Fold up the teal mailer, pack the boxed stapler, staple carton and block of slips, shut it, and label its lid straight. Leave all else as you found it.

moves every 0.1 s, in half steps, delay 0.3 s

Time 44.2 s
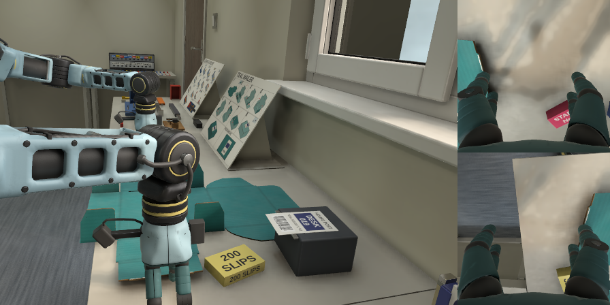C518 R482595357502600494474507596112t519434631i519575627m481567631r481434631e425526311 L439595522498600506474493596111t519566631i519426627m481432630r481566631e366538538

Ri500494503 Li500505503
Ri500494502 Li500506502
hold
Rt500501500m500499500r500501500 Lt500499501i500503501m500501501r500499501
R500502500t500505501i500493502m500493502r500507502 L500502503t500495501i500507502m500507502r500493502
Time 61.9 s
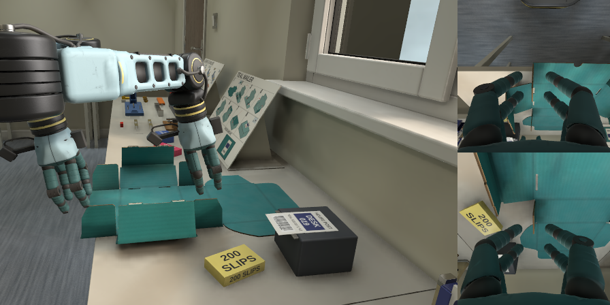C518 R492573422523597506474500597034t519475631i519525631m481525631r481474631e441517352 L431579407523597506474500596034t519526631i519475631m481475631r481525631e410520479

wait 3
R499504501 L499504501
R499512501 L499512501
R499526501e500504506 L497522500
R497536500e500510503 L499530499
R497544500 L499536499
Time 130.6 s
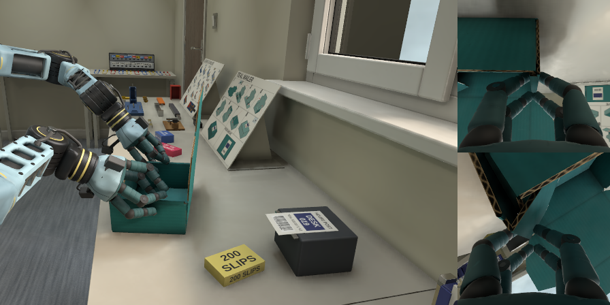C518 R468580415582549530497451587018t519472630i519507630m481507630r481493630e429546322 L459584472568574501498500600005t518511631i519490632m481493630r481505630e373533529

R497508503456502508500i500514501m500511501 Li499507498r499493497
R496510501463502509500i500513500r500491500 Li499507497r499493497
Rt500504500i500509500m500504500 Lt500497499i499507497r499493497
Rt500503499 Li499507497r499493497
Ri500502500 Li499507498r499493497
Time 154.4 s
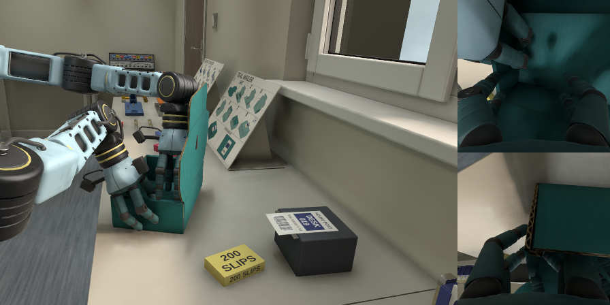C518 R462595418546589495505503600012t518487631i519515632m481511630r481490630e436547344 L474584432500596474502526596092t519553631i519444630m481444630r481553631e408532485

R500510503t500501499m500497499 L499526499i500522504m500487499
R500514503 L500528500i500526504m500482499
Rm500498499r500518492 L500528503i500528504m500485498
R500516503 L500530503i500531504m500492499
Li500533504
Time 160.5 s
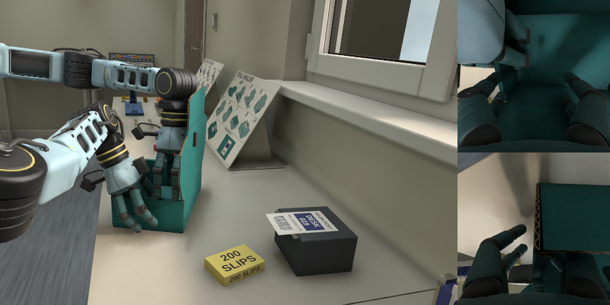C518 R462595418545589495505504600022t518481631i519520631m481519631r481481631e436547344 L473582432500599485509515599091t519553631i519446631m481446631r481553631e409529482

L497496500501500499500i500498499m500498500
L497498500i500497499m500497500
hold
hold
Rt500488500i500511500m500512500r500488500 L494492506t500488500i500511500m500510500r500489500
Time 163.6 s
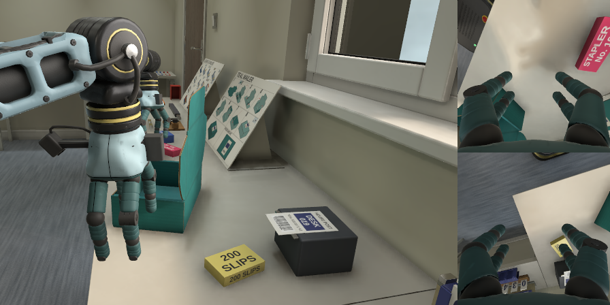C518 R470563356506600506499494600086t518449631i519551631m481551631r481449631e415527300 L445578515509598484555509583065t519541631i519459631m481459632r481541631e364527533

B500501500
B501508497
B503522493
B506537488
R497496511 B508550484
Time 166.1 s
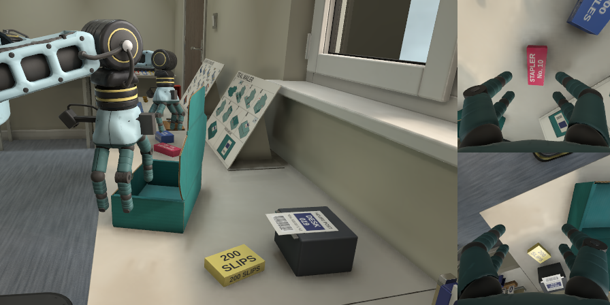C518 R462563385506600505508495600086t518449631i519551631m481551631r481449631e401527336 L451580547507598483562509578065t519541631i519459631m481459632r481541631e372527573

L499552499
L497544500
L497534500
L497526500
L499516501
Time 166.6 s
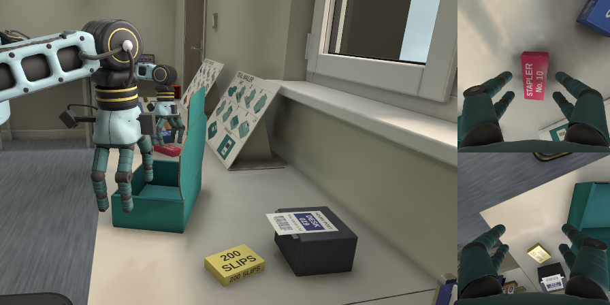C518 R462563385506600505508495600086t518449631i519551631m481551631r481449631e401527336 L451592547507598483562509578065t519541631i519459631m481459632r481541631e373531572

hold
hold
hold
Lt500495500i500505500m500504500r500495500
hold
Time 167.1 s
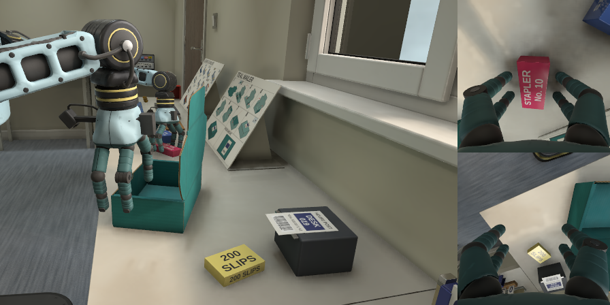C518 R462563385506600505508495600086t518449631i519551631m481551631r481449631e401527336 L451597547507598483562509578065t519541631i519459631m481459632r481541631e373533572

Lt500495500r500495500
L499498499t500495500i500505500m500504500r500495500
Lt500495500i500505500m500504500r500495500
Lt500495500i500505500m500505500r500495500
Lt500495500i500505500m500505500r500495500
Lt500495500i500505500m500505500r500495500
Lt500495500i500505500m500506500r500495500
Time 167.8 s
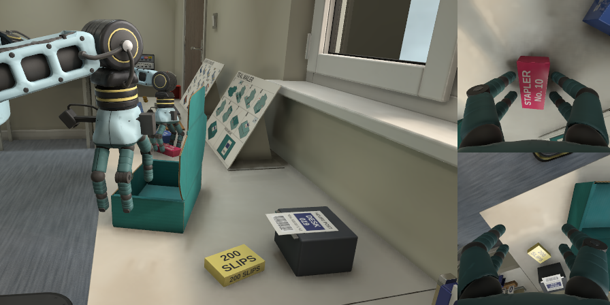C518 R462563385506600505508495600086t518449631i519551631m481551631r481449631e401527336 L451597547507598483562509578051t519533631i519466631m481464632r481534631e373533572

Lt500495500i500506500m500506500r500495500
Lt499500500i500501500m500506500r500494500
Lt500499499i500502499m500503499r500498499
Lt500495499i500509498m500509498r500493498
Lt500490498i500515496m500515496r500487496
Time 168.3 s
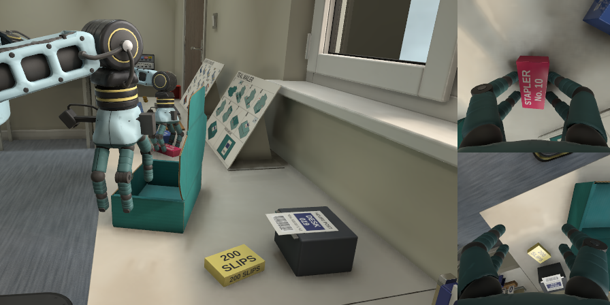C518 R462563385506600505508495600086t518449631i519551631m481551631r481449631e401527336 L452597547507598483562509578039t519527631i519471632m481471632r481527631e373533572

Lt500488497i500518495m500518495r500482495
hold
hold
L497492500
L497480500
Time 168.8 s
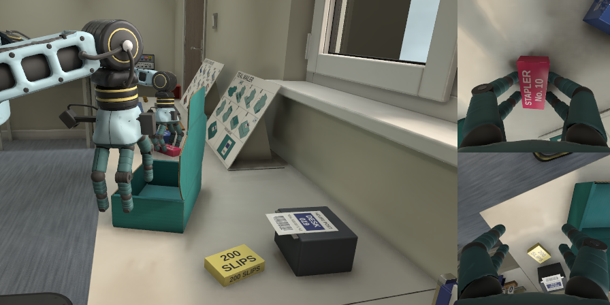C518 R462563385506600505508495600086t518449631i519551631m481551631r481449631e401527336 L452597547507598483562509578036t518526631i519473631m481473631r481526631e373533572

L497462500
L499444499
L501426493
L501416482500498500500
L502420458500494500500e515474495
L503432428500488500500e527476490
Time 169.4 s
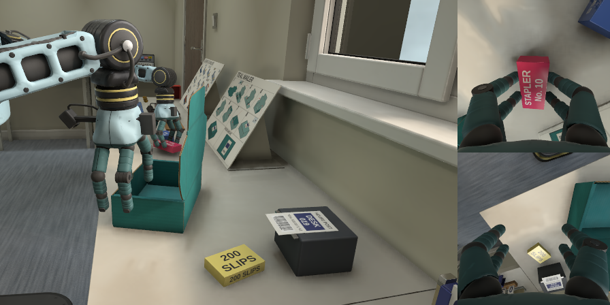C518 R462563385506600505508495600086t518449631i519551631m481551631r481449631e401527336 L451592547507598483562509578036t518526631i519473631m481473631r481526631e372531572

L506452395500484500500
L507466374500480500500
L507476360499478501500
L507478354499478501500
L507480354499478501500e570492451
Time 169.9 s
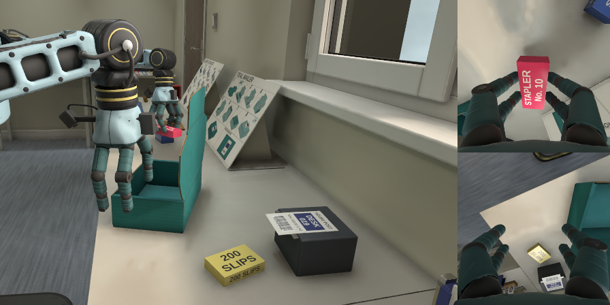C518 R462563385506600505508495600086t518449631i519551631m481551631r481449631e401526336 L452577537508598484558508581036t518526631i519473631m481473631r481526631e375527571

L509480356499478499500
L509480356499478499500
L507480354499478499500
L509478356499478499500
L509482356499478499500
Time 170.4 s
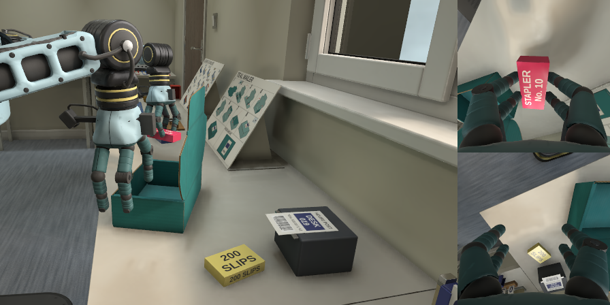C518 R462563385506600505508495600086t518449631i519551631m481551631r481449631e401526336 L455573508510599486544508589036t518526631i519473631m481473631r481526631e389526563

L510488357499478499500e566486400
L511498356499478499500
L514506355499476499500
L517516358499476499500
L517520364499478499500
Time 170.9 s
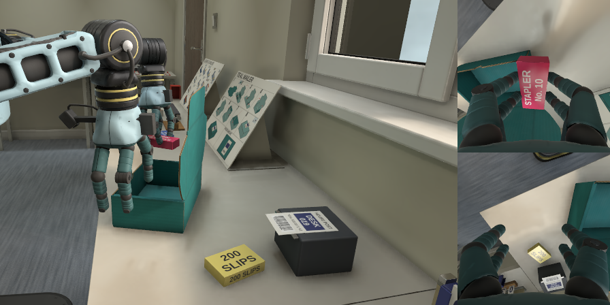C518 R462563385506600505508495600086t518449631i519551631m481551631r481449631e401527336 L457569478512598488530508595036t518526631i519473631m481473631r481526631e404524545

L516522374499480499500
L512518398499484499500
L508514425499488499500
L503508459
hold
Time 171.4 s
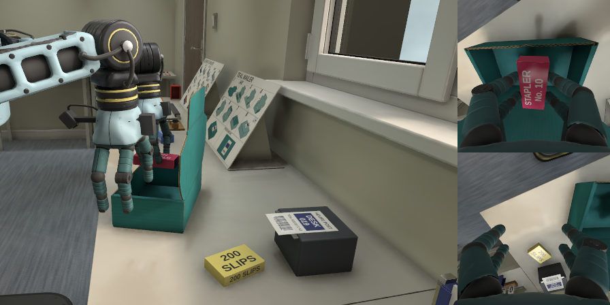C518 R462563385506600505508495600086t518449631i519551631m481551631r481449631e401527336 L461572448514599490514508599036t518526631i519473631m481473631r481526631e413524519

hold
hold
hold
hold
L499498501
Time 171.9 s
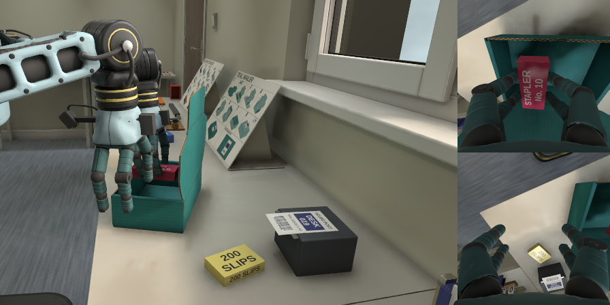C518 R462563385506600505508495600086t518449631i519551631m481551631r481449631e401527336 L462574438515598490509508599036t518526631i519473631m481473631r481526631e413524509

L499506501
L499520501e500504497
L499542501e499516499
L497562500e499526496
L497576500e497536494
L497580500e497538492
L499572501e497532492
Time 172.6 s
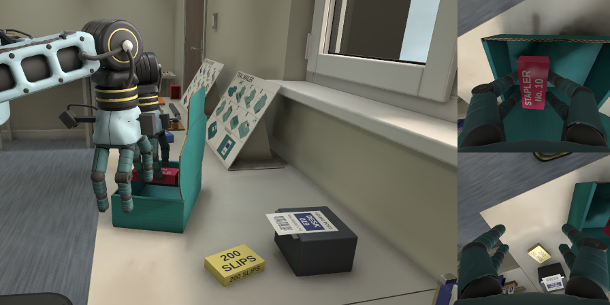C518 R462563385506600505508495600086t518449631i519551631m481551631r481449631e401527336 L462577438515598490509509599036t518526631i519473631m481473631r481526631e413525509

L499556501
L499540501
L497526500
L496516501
hold
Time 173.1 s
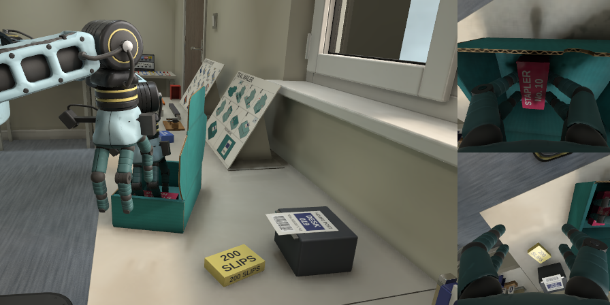C518 R462563385506600505508495600086t518449631i519551631m481551631r481449631e401527336 L462592438514598490509508599036t518526631i519473631m481473631r481526631e413532508

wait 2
Lt500495499i500509498m500509498r500492498
Lt500501500i500501500m500501500r500501500
Lt500502500i500498500m500498500r500502500
Lt500504500i500496500m500496500r500504500
Lt500506500i500493500m500494500r500507500
Lt500506500
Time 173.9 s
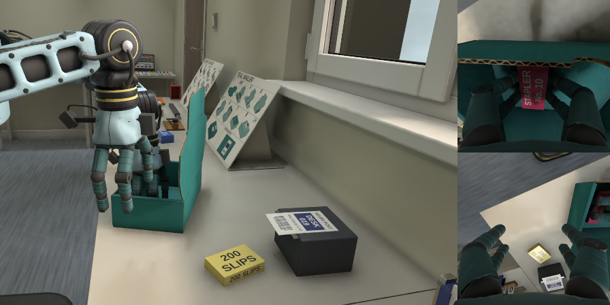C518 R462563385506600505508495600086t518449631i519551631m481551631r481449631e401527336 L462596438515598490509509599039t518527631i519472631m481472631r481527631e412534508

Li500497500
hold
hold
hold
hold
hold
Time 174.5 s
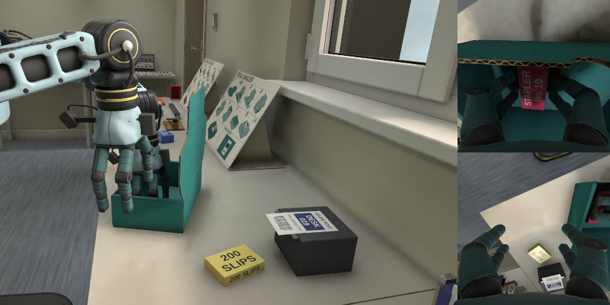C518 R462563385506600505508495600086t518449631i519551631m481551631r481449631e401527336 L462596438515598490509509599052t518534631i519466631m481466631r481534631e412534508

L499498501
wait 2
L497482503t500511500i500489500m500489499r500511500
L497464503
L499434504m500491500
L496412507t500503500m500496500
L495402526500504500500
L491408553501510499500
L489426592501518499500e495466589
L485444625501524499500e484474618
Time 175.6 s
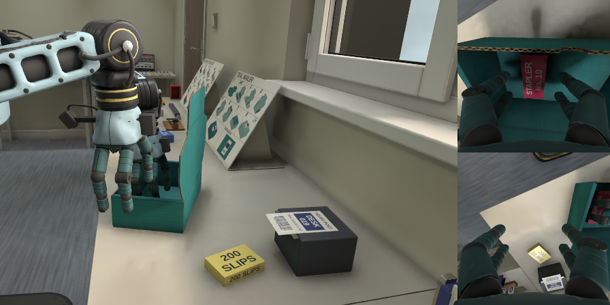C518 R462563385506600505508495600086t518449631i519551631m481551631r481449631e401527336 L462587439515598490509509599072t518545631i519456631m481456631r481544631e413530509

L480460650503528500500
L478466662503530500500
L478470665503530500500
L476472666504530501500
L476476666504530501500e429494615
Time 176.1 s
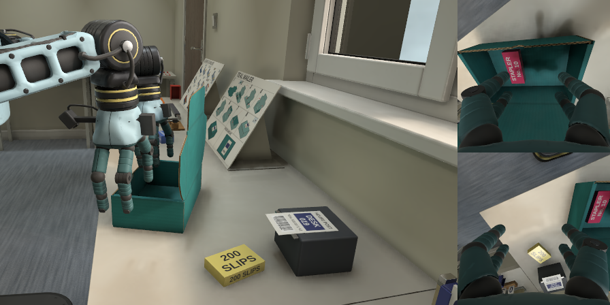C518 R462563385506600505508495600086t518449631i519551631m481551631r481449631e401527336 L460572457515598489521508598073t518545631i519455631m481455631r481545631e411524528

L478480667504530501500e421496605
L478490667503530500500e416496596
L475502667503532500500
L475514667504532499500
L473522666504532499500
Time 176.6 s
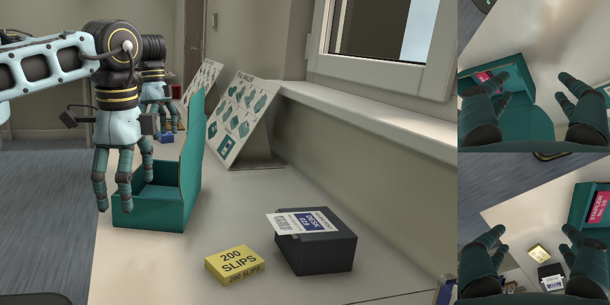C518 R462563385506600505508495600086t518449631i519551631m481551631r481449631e401526336 L456567490513598488541506591073t518545631i519455631m481455631r481545631e398523554

L475524667504530499500
L473526666506530500500
L473524666506530500500
L475526665504530499500
L475524665504530499500e449498521
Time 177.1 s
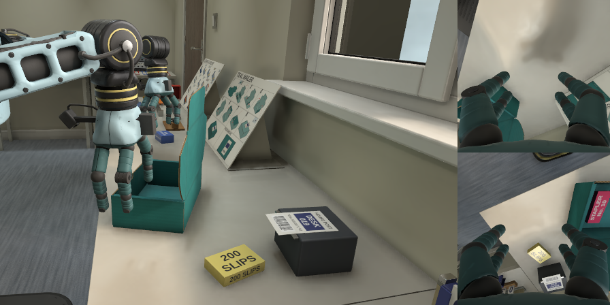C518 R462563385506600505508495600086t518449631i519551631m481551631r481449631e401526336 L451569524512598486561504580073t518545631i519455631m481455631r481545631e379524570

L475526665504530499500e458496515
L475522659504528499500
L477522648504528499500
L481518621504522499500
L486514587503516500500
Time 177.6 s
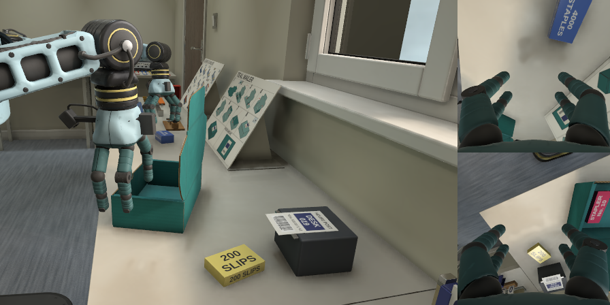C518 R462563385506600505508495600086t518449631i519551631m481551631r481449631e401526336 L447574558510599486576502565073t518545631i519455631m481455631r481545631e365525576

L491508550503508500500
hold
hold
hold
hold
